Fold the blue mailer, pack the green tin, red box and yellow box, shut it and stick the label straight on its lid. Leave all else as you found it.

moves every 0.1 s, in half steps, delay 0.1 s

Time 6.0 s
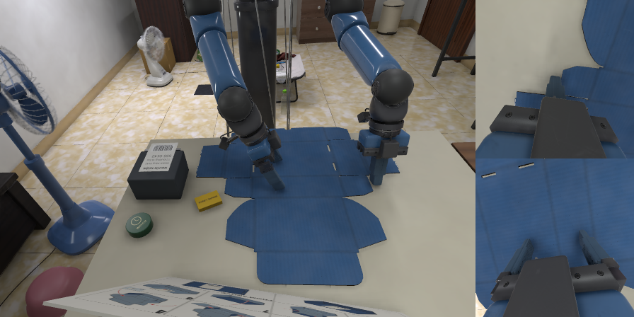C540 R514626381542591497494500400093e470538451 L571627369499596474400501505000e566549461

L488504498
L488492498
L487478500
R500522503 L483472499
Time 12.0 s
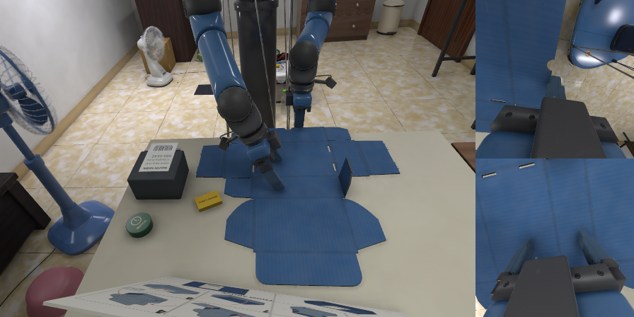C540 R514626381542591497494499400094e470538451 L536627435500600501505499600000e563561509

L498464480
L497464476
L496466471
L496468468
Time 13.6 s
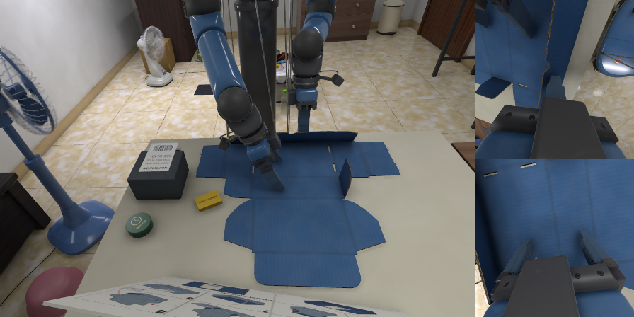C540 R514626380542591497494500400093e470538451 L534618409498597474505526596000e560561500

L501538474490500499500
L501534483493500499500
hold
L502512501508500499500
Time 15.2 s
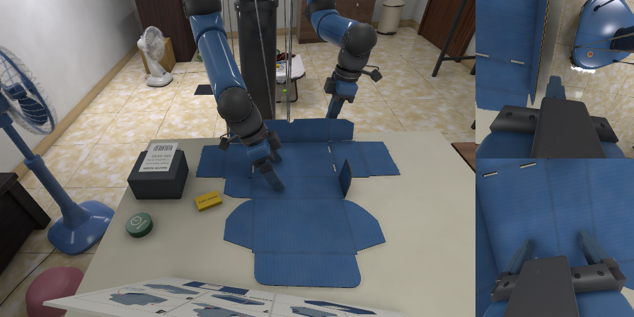C540 R514626380542591497494500400094e470538451 L563618428483599500505501600000e562561506

L535506499
hold
L501502496
hold
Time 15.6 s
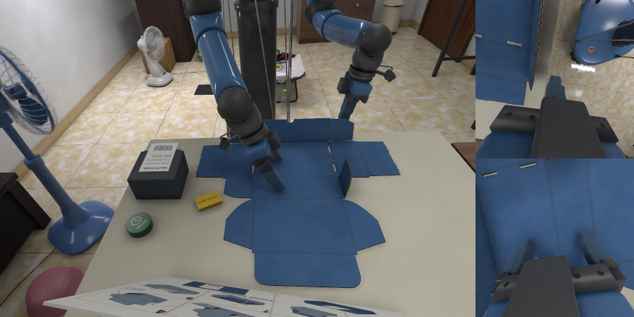C540 R514626380542591497494500400094e470538451 L568619428484599500505501600000e562561506

L501516493501502498500
L503544487
L505548463503502500500
L505524423
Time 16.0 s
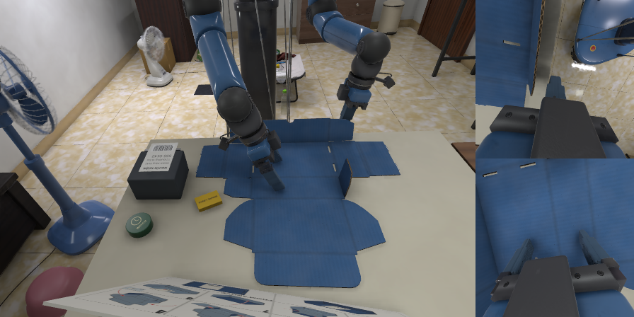C540 R514626380542591497494500400094e470538451 L568625424484599501507500600000e563561501

L495504410
L481500429
L469502456
L461502469
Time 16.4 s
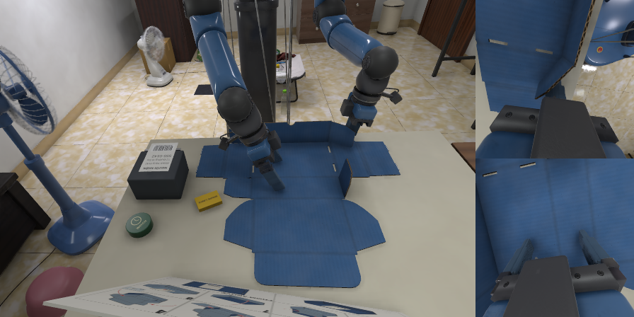C540 R514626380542591497494500400094e470538451 L565626409485599502507499600000e564559487

L466502469
L481502458
L482502459
L469502474
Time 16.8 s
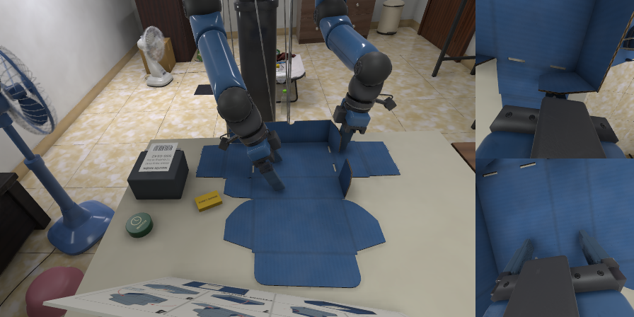C540 R514626380542591497494500400094e470538451 L559626402485599502507499600000e563557479

L461502493
L461502509
L463502519
L464502527500500500500
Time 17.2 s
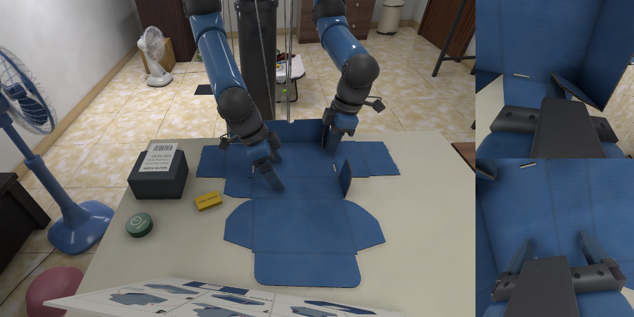C540 R514626380542591497494500400094e470538451 L550626403485599501507500600000e561558481

L467502532
L472502539
L478502532
L491500513
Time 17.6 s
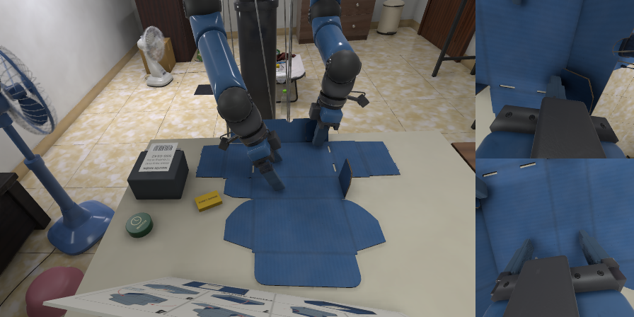C540 R514626381542591497495500400094e470538451 L544626411485599501507500600000e560560489

L506498490
L524498465
R496502502499504502460 L540498456
R488466498502510501460 L549500460
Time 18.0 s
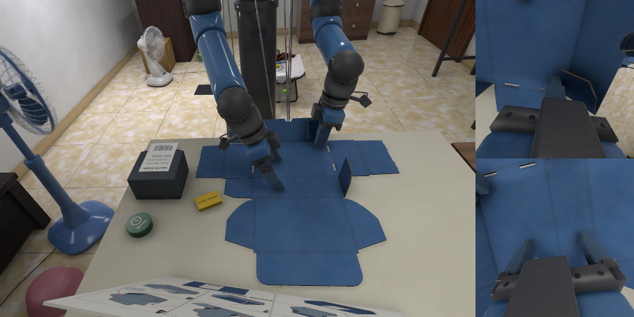C540 R513626381541591498494500400094e470539452 L549626406485599501507500600000e561559484

R478444489502524501460 L553498474
R464460490503546503500 L555494491
R453486494505562504500 L547474503498500499540
R445500490506566505460 L526434504498500499540
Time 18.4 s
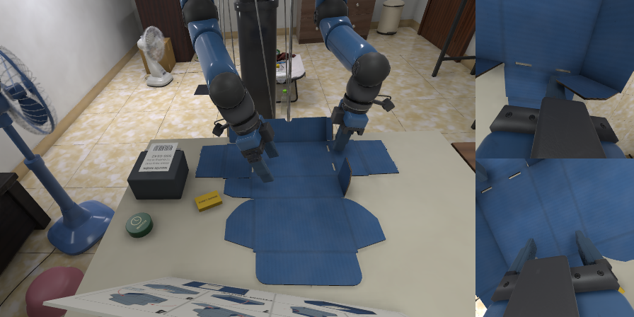C540 R506618379537592488463502407066e466547462 L560623402485599501507500600000e564558481

R442504488506566505460 L503410500500500500540
R442506488505566507460 L485408493501500498540
R441506489505566507460 L462428489501500498540
R442506491506566505460 L429464485501500498531
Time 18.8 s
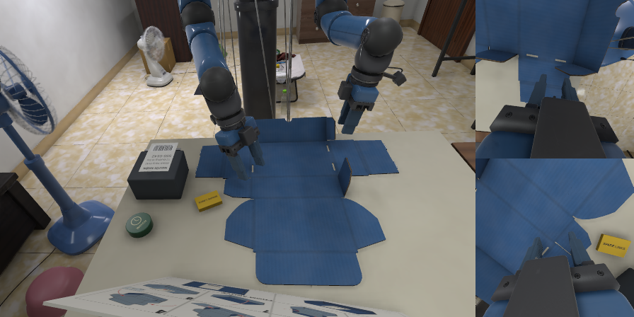C540 R493619376524594476423503437044e463550468 L557605401485599501507500600048e563557480

R441506492506566505460 L408498482
R440504494506566505470 L408520482
R440504494506566505500 L429544485498500499500
R443506493505566507500 L464574493
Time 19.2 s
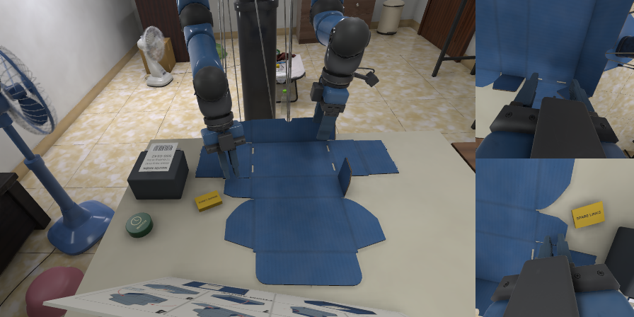C540 R480620375507596473402502483010e462551468 L539609398487599501507500600064e558556476

R454504495505554507500 L491576498500500500500
R477502499503526503500 L502542501
hold
R502500501500500500500
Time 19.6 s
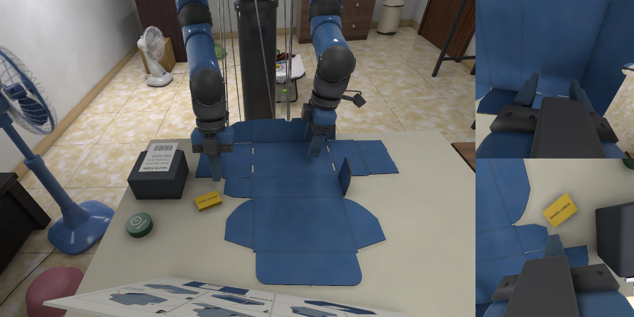C540 R474621374498597474400500507000e461550467 L538619397487599502507499600064e557556475

hold
R500498500
hold
hold
